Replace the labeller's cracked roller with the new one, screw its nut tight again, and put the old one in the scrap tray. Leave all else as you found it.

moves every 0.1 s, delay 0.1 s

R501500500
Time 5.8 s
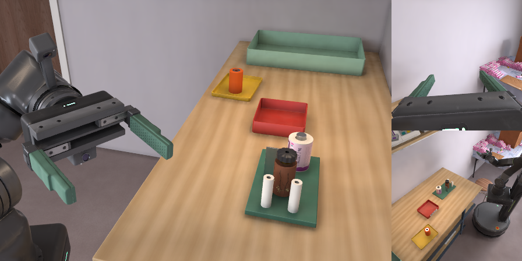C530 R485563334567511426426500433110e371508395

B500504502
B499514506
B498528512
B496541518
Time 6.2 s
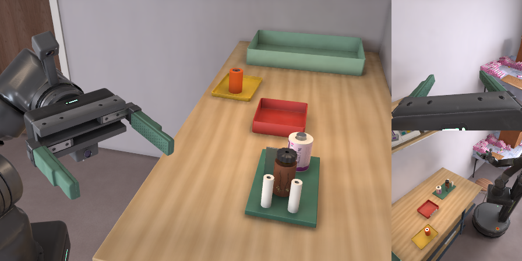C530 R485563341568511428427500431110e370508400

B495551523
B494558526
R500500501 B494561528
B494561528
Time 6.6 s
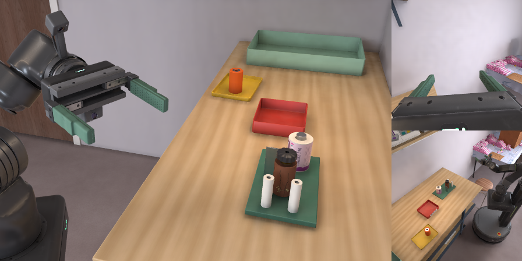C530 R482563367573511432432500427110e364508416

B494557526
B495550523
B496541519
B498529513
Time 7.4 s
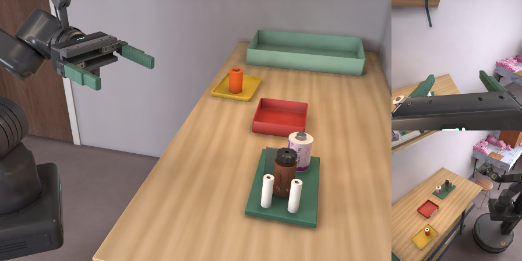C530 R474563404579511439439500421110e352508444

hold
hold
hold
R505498498506503494460
R510496495513506488460
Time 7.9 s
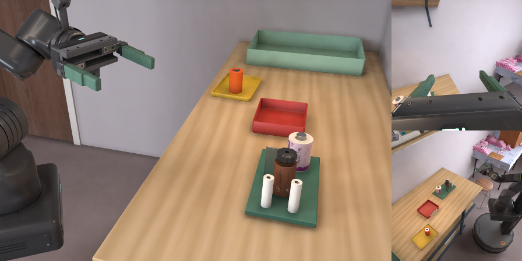C530 R474563404578511439438502421110e353507443

R517495492521510481460
R521493490526513474460
R523493489529515471480
R523494489530515470500
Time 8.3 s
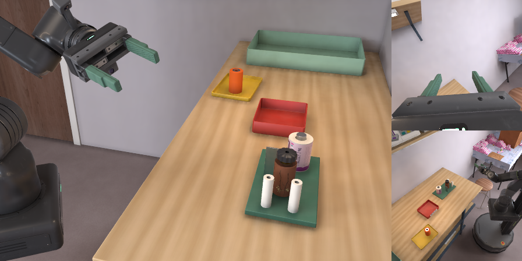C530 R482560400571509430435546440070e368503437

R522496490530516469500
R522498491530516469500
R522500493529516469500
R521502493528517469500
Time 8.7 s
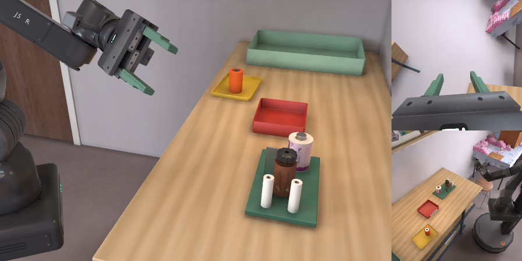C530 R492559396558514420458590486065e384500436

R521504495528518469500
R522506496528519468500
R522508498527520468500
R522510499526520469500
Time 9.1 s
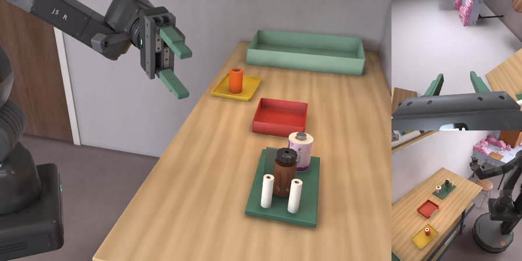C530 R500560394546524415499596527065e395500437

R522512501526521470500
R522514503526523470500
R522516505526524470500
R523517507525525471500
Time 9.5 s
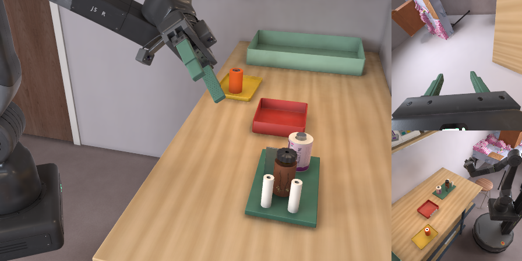C530 R510566394532541415552567552065e410502439

R524518510525526473500
R525520512525527474500
R525521514525529475500
R525522517524530476500
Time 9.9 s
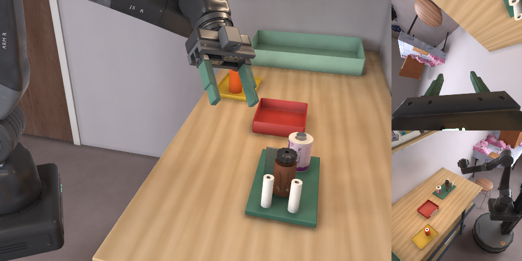C530 R522575399520564426593512535065e427507441

R526522520524532478500
R527523523525533480500
R527524525525534483500
R527524528525535485500
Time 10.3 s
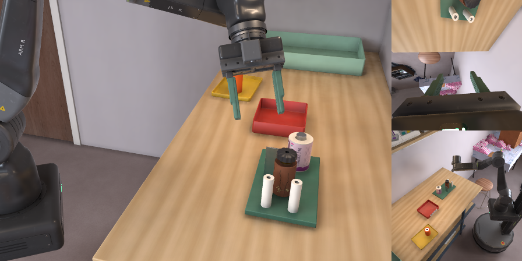C530 R532584407512581443598480492065e437511442

R528523531525536488500
R528522534525537492500
R527522535524537495500
R526520534522535497500
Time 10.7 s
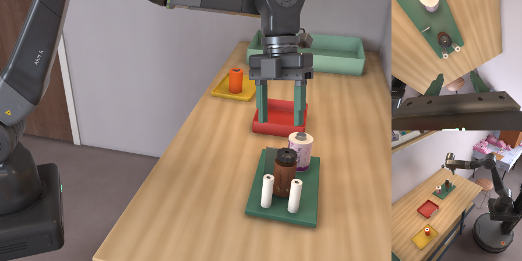C530 R545595420504596472573478435065e452520443

R520514528518527498500
R513509520513518499500
R505504510507509499500
R501501503502503500500
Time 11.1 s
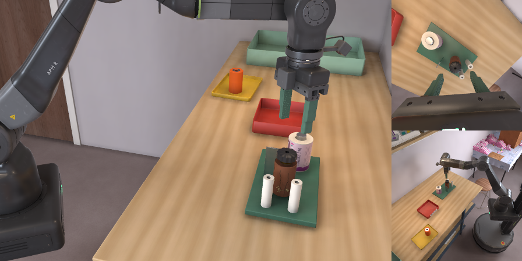C530 R554602432500600498539498408065e463528442

hold
hold
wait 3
R498498500
hold
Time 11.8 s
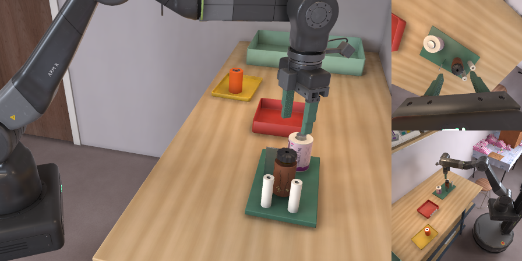C530 R554602433499600500537500407065e463528442

hold
hold
R497508500500501499500
R496517499500503499500
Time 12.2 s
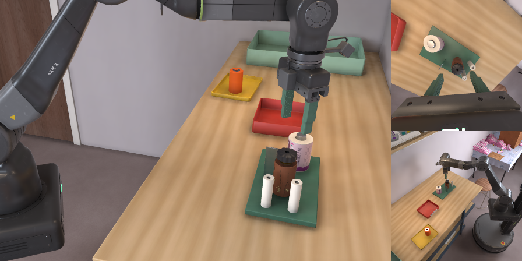C530 R554603433500600500536500407065e463528442

R495524498500504500500
R495527497500504500500
R495527497500503500500
R495525498500503500500
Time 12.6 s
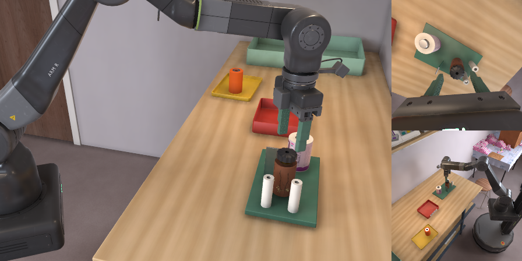C530 R552614432500600500531500405065e464529442

R497521500
R499516501
R499508501
hold
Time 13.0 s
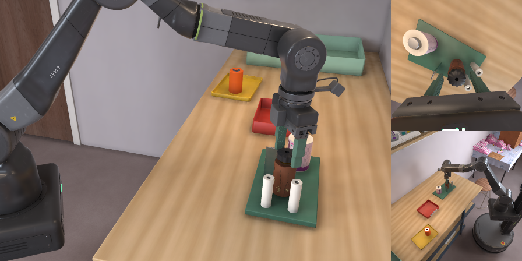C530 R552622432500600500529500404065e465530442

hold
R499499500
R499499500500500500460
R499499500500500500460
R499499500500500500460
hold
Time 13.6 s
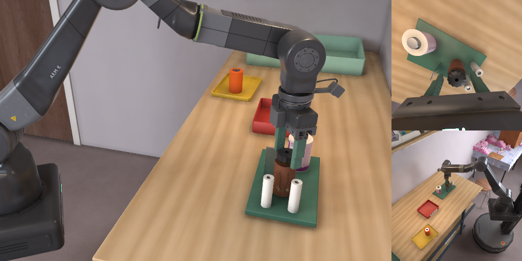C530 R552622432500600500529500404065e465530442

R499499500500500500460
R499499500500500500490
R499499500500496500490
R499499500500475500490
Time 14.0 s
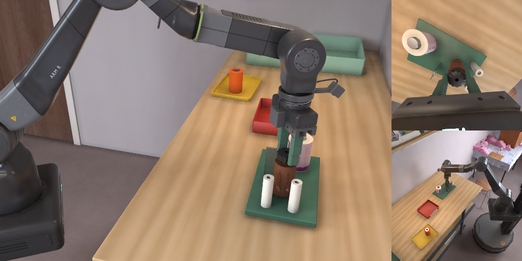C530 R552622432500600500530500405040e465530442

R499499500500452500500
R499499500500442500500
R499499500500440500500
R499499499500440500500
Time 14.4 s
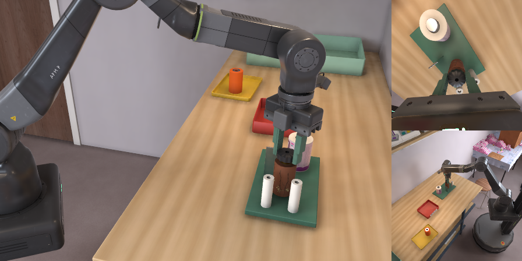C530 R552622432500600500584500445040e465530442

R500500499500440500500
R500500499500440500500
R500500499500440500500
R500500499500440500500
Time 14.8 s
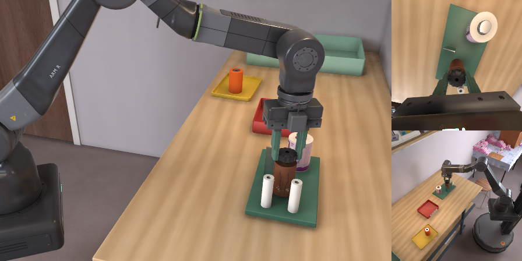C530 R551622432500600500595500531040e465530442

R501500499500440500500
R501500499500440500500
R501500499500440500500
R501500500500440500500
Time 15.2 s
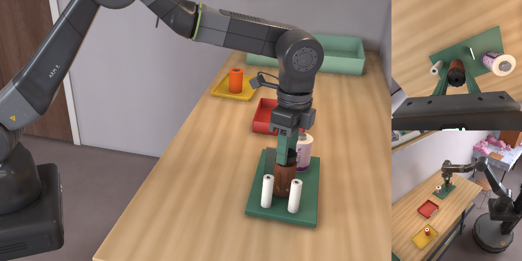C530 R551622432500600500535500594040e465530442

R501500500500440500500
R502500500500440500500
R502500500500440500500
R501500501500440500500
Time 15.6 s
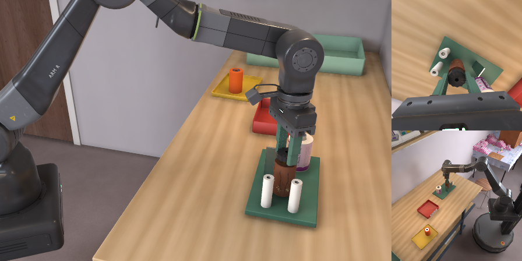C530 R551622431500600500448500586040e465530442

R501500501500440500500
R501500501500440500500
R501500501500440500500
R501500501500440500500
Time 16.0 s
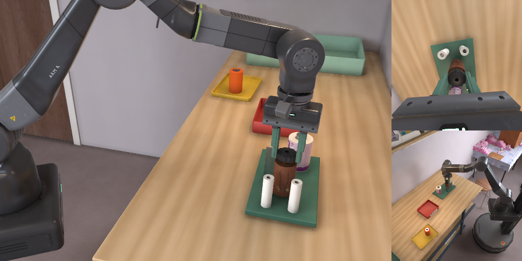C530 R551622431500600500401500513040e465530442

R500500501500440500500
R500500501500440500500
R500500501500440500500
R500500501500440500500
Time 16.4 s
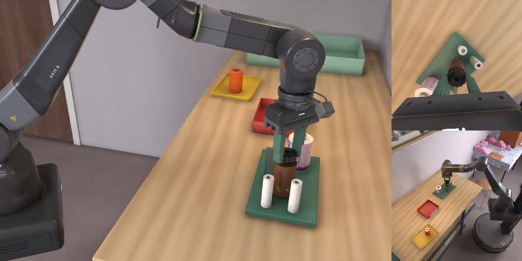C530 R552622431500600500428500430040e465530442

R499500501500445500500
R499500501500465500500
hold
R499501501500498500500
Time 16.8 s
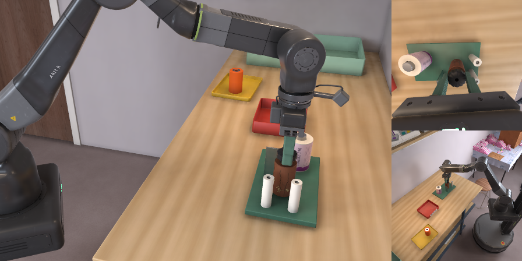C530 R552622432500600500484500401040e465530442

hold
R499501501500500500515
hold
hold
hold
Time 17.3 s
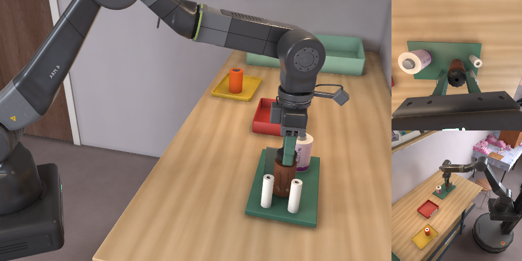C530 R552622432500600500485500401054e465530442

R499499500
hold
R499498500500504500500
R499499500500525500500
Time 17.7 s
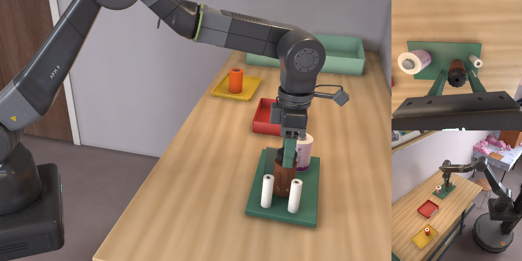C530 R552622432500600500484500401055e465530442

R499500500500548500500
R499500500500558500500
R499499501500559500500
R499499501500560500500
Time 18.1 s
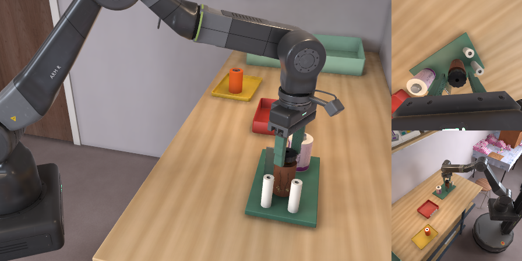C530 R552622432500600500418500443055e466530442

R499499500500560500500
R499499500499560500500
R499499500499560500500
R498499501500560500500
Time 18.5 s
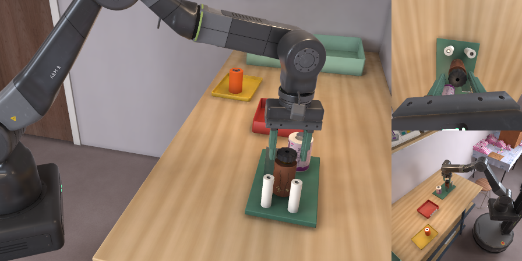C530 R552622432500600500404500529055e465530442

R498499500500560500500
R499499500500559500500
R500499500500559500500
R499499500500560500500
